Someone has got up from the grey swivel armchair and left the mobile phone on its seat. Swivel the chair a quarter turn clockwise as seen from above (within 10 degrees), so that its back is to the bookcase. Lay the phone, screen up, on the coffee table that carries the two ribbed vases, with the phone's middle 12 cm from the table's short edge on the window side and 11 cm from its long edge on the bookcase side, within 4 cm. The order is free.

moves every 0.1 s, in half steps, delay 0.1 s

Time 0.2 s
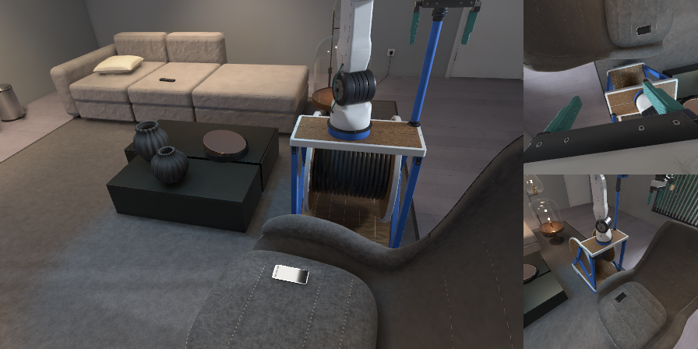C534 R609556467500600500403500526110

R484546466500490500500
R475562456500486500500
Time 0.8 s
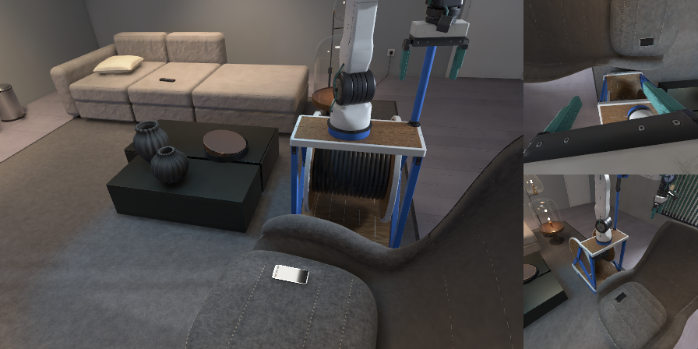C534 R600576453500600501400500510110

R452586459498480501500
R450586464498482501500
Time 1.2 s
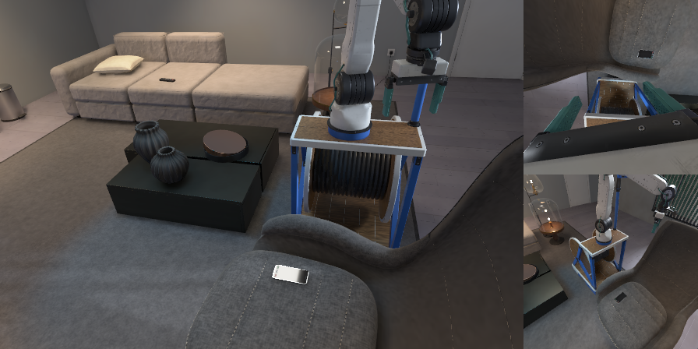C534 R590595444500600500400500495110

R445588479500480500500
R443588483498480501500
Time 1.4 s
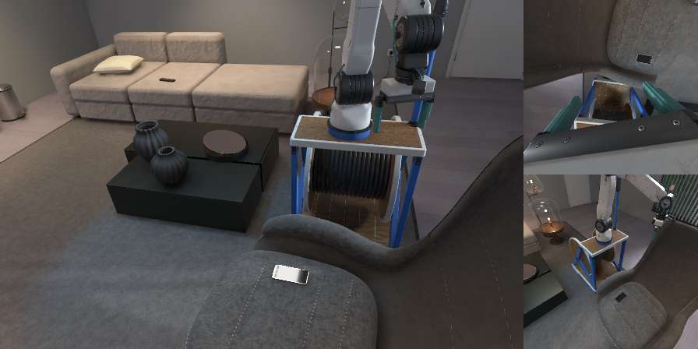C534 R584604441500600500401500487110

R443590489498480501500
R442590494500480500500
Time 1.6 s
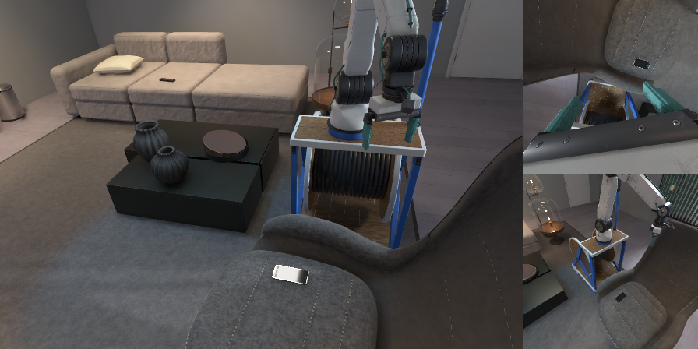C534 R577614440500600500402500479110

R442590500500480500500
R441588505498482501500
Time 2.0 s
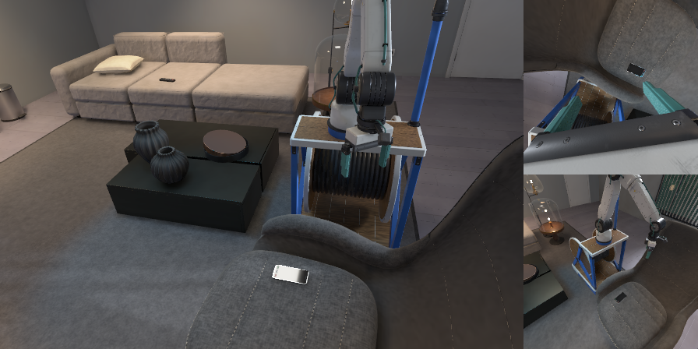C534 R564634440500600500406500465110

R444588521500480500500
R446586526498480501500
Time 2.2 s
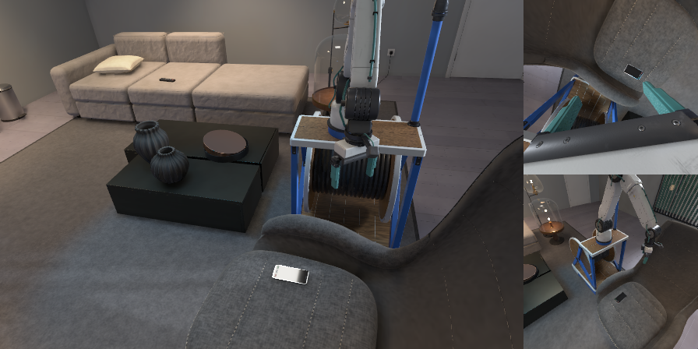C534 R558644442501600500410501457110

R448586531498478501500
R448586537500478500500
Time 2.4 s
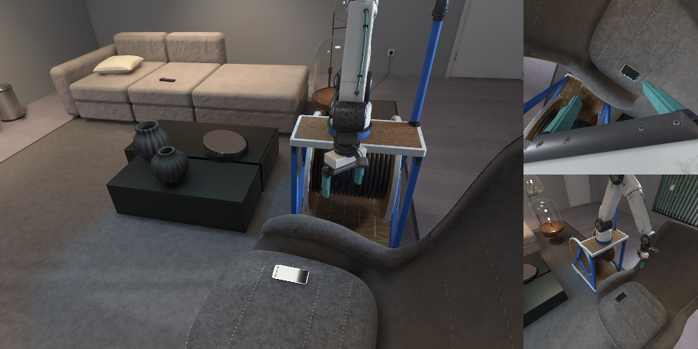C534 R552653445500600500413500450110

R449584541501480502500
R453582546500480503500
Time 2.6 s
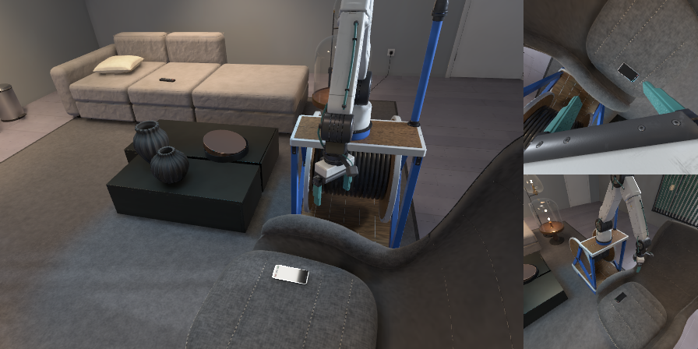C534 R546663449501600500418501443110

R456582551498478501500
R459582556500478500500
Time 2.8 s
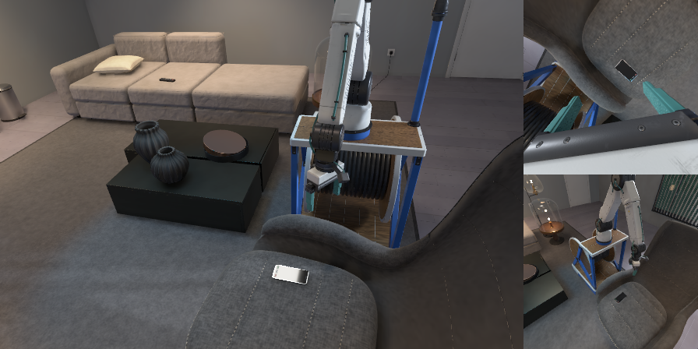C534 R541672455500600500423500437110

R463580561500478500500
R465576564500476500500
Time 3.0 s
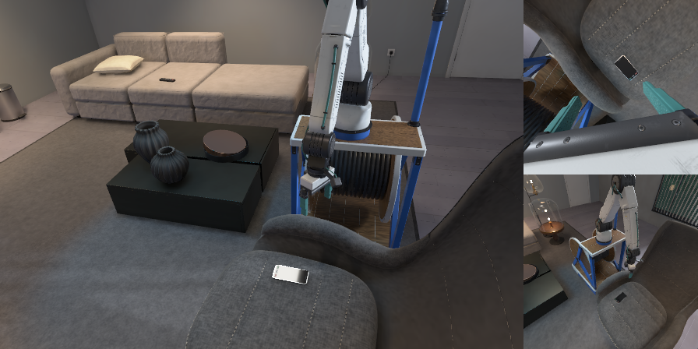C534 R536681461500600500428500430110

R471574570501476502500
R474572575501476502500
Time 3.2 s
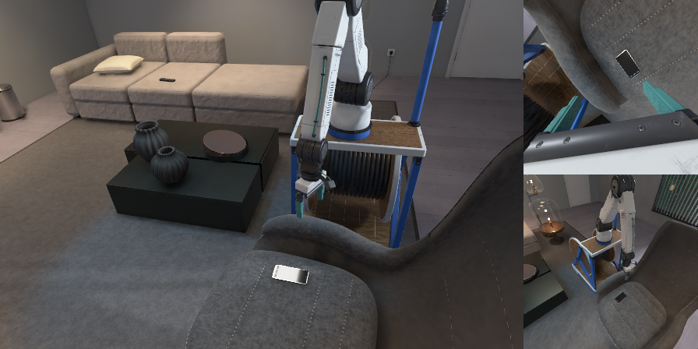C534 R533689469501600500435500424110

R480570578500476500500
R485568581500476500500
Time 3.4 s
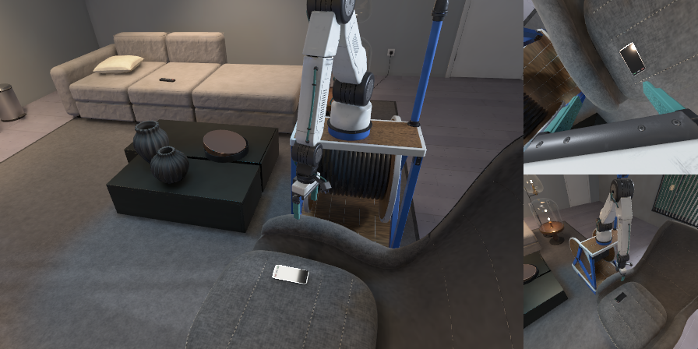C534 R530697477500600500443500418110

R492564583498476501500
R497558582498476501500
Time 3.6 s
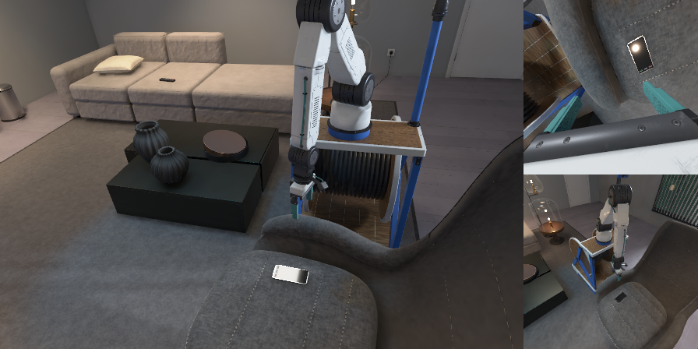C534 R529704486500600500451500413110

R502546570500478500500
R503532553500484500500
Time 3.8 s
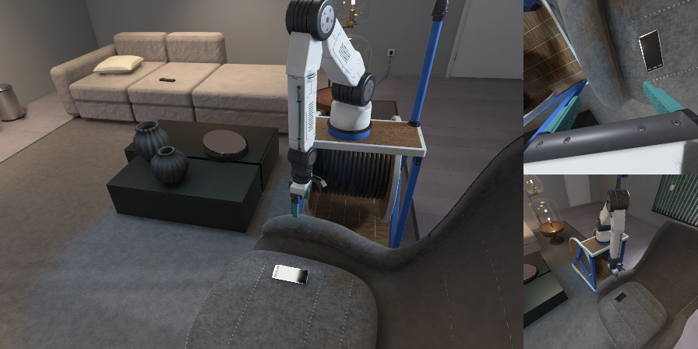C534 R529710495500600500459500409110

R503520531501492502500
R500510513501496502500
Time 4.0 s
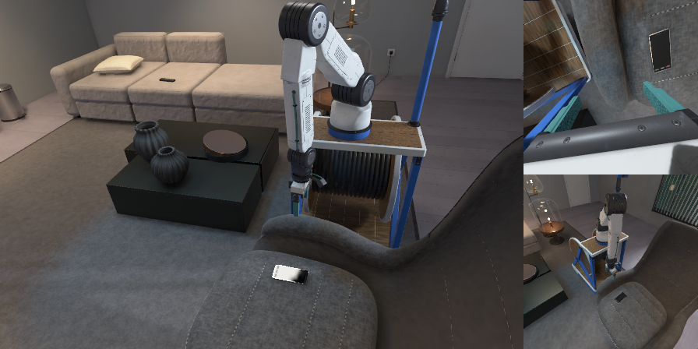C534 R529713500500600500464500407110

R501504504
hold
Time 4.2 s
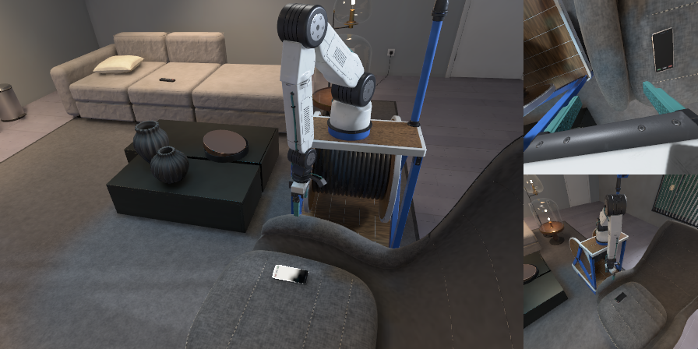C534 R529713501500600500465500406110

hold
hold
hold
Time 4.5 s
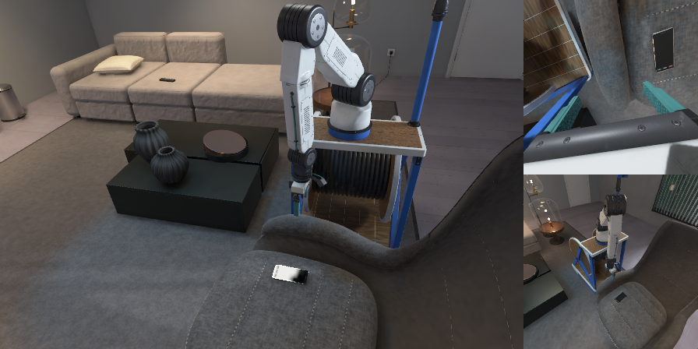C534 R529713501500600500465500406110

hold
R500504500
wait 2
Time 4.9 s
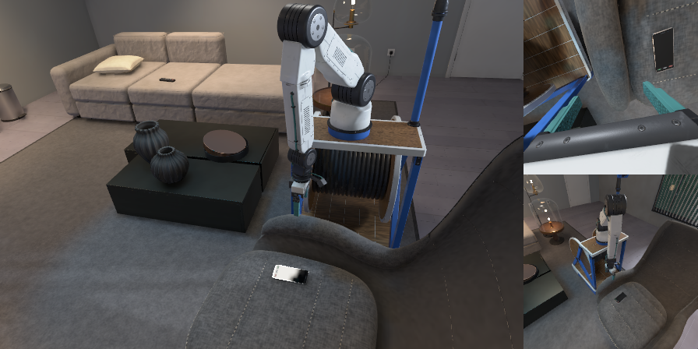C534 R529713501500600500465500406110

R500504500
R500516497
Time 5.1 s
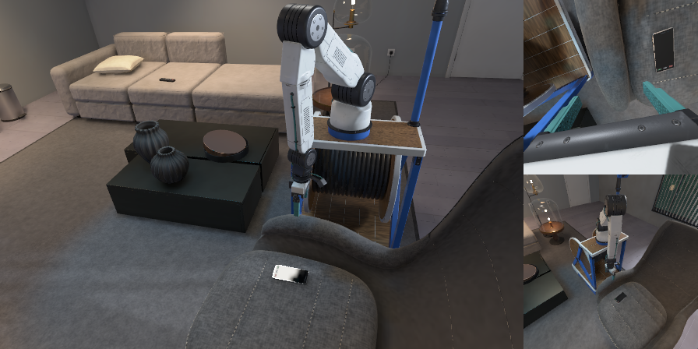C534 R529714501500600500465500406110

R499532496
R498550494
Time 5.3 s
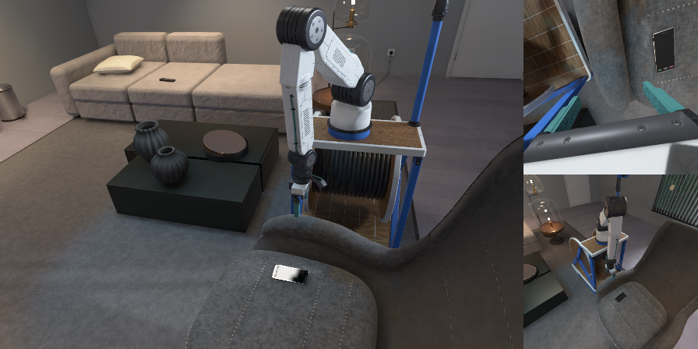C534 R529716500500600500465500406110

R498562494
R500568494
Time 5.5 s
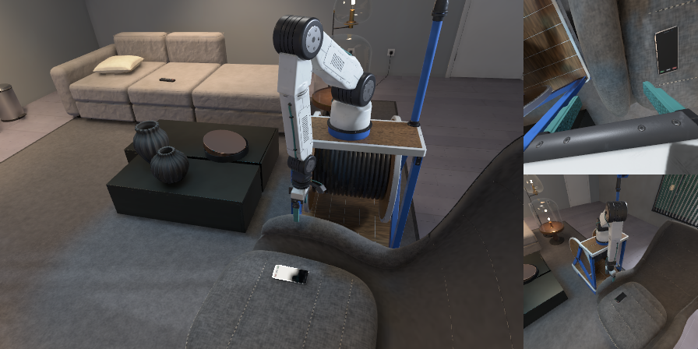C534 R529722500500600500465500406110

R500568497
R500566500
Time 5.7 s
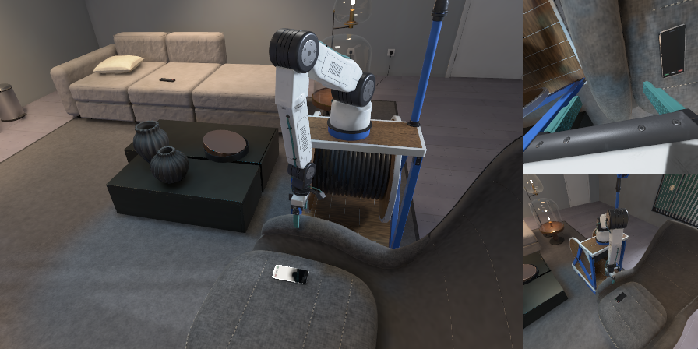C534 R529729499500600500465500406110

R501562502
R501548502
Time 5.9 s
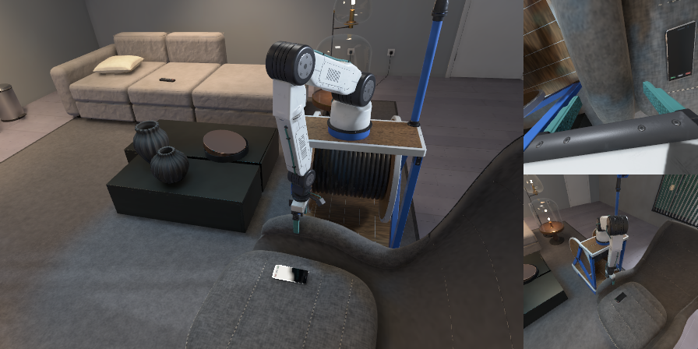C534 R529736499500600500465500406110

R501532502
R501516502
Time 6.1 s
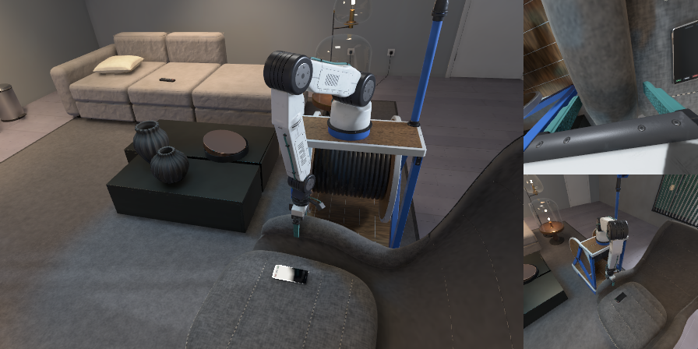C534 R529741500500600500465500406110

R500506500
hold
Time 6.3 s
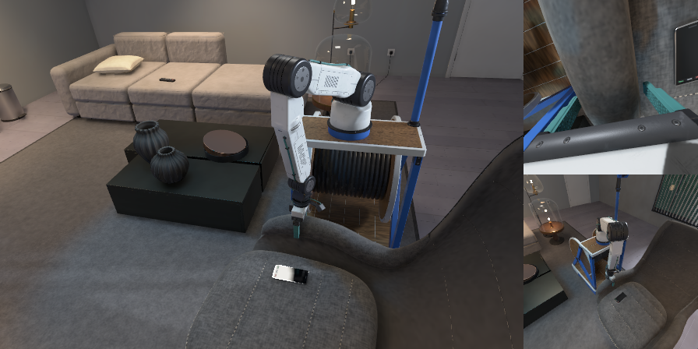C534 R529742500500600500465500406110

R500502500500500500460
R500502500500500500460
R500502500500500500460
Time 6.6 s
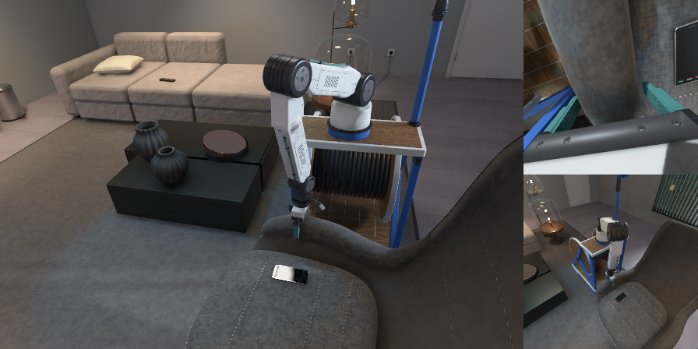C534 R529742500500600500465500406110

hold
R500502500500500500460
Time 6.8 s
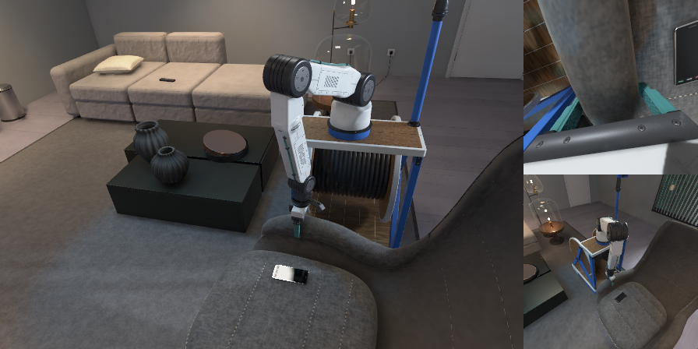C534 R529742500500600500465500406090

R500502500500500500490
R500502500500500500490
R500502500500500500490
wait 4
R513502500500504500500
R530502501500510500500
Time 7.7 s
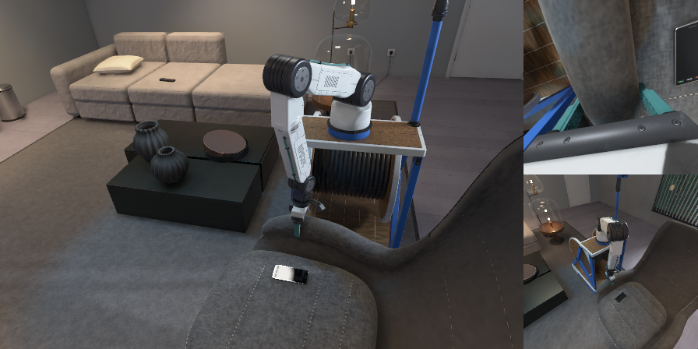C534 R529742500499600500465500406090

R548502501500516497500
R560502499500518497500
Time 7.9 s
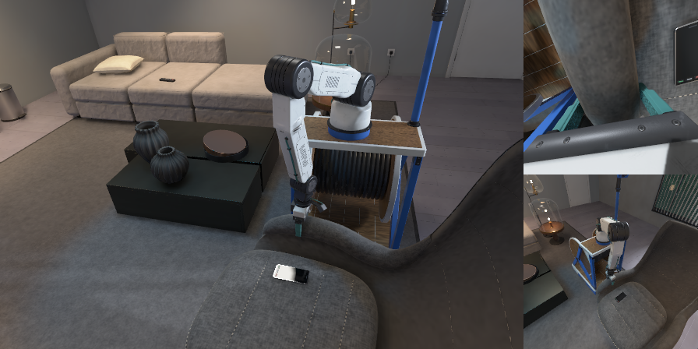C534 R532742500499600500462500407090

R570502495502522499500
R580502492503524500500
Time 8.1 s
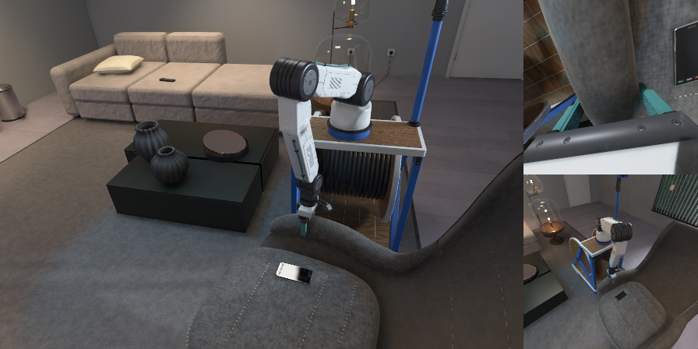C534 R539742500500600499456499410090

R590502486502528499500
R597502480502528499500
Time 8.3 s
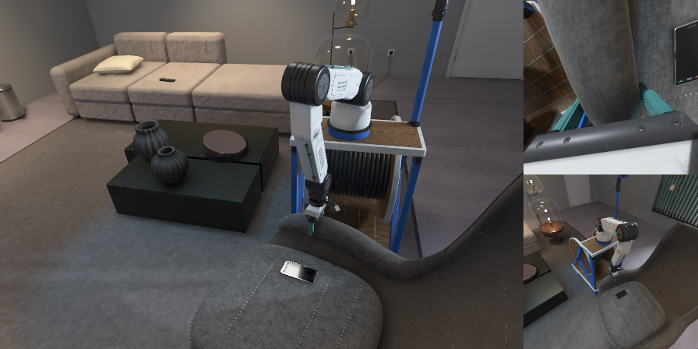C534 R548742499499600500447499415090

R596502473502528499500
R595502469502526499500
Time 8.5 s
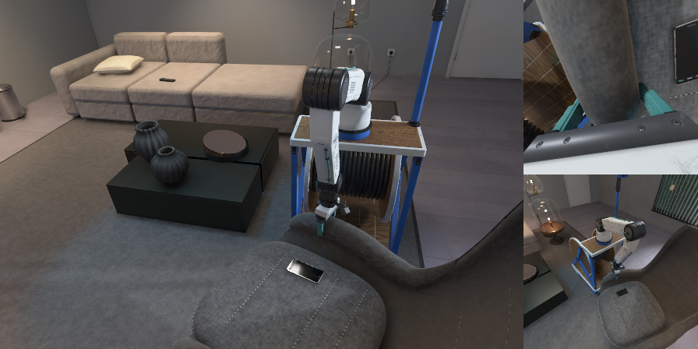C534 R558742497500600500437499423091

R591502462500524500500
R590502457500524500500
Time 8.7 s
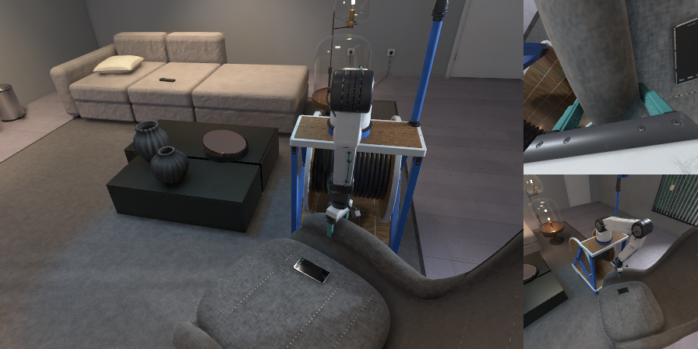C534 R569742494500600500427500431091

R587502451500524500500
R585502445499524498500
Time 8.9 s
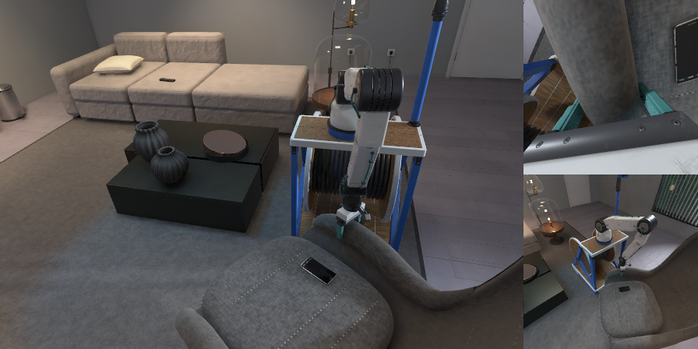C534 R579742490500600500420500441091

R583502440499524498500
R579502435498524501500
